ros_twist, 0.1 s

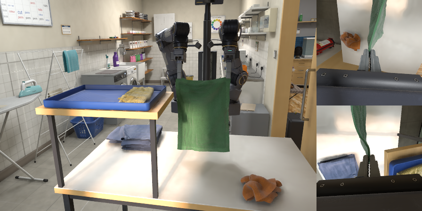R 603 -95 1226, 24 0 -97, 97 1 24, 3. L 600 132 1228, 24 0 -97, -97 -1 -24, 3. Base. Camera 1798 93 1415, -94 -23 -27, -23 97 -3

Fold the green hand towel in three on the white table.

right_twist: {linear: {x: 0.000, y: 0.000, z: 0.000}, angular: {x: 0.00, y: 0.00, z: 0.00}}
right_gripper: {position: 0.004}
left_twist: {linear: {x: 0.000, y: 0.000, z: 0.000}, angular: {x: 0.00, y: 0.00, z: 0.00}}
left_gripper: {position: 0.004}
cmd_vel: {linear: {x: 0.000, y: 0.000}, angular: {z: 0.00}}
